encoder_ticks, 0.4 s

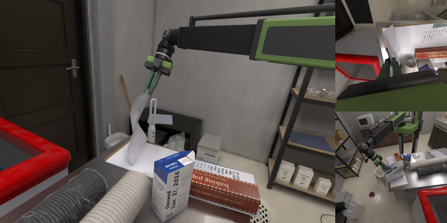R joints -16 297 28 -98 51, 769 329 1065, -26 41 -87, -57 -80 -20, 11. Torso joints 789. Camera 29 512 1263, 88 -33 -35, -32 -94 8
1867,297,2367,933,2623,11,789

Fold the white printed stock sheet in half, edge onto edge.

1864,296,2358,937,2625,0,741
